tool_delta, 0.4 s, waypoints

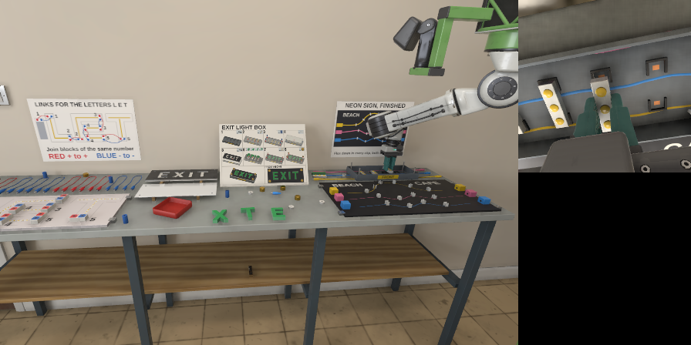R 687 493 1382, 0 100 0, 99 0 11, 17. Base. Camera 537, 1 36 93, 100 -2 0

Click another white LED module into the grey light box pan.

R499501516500500500483 B500500500
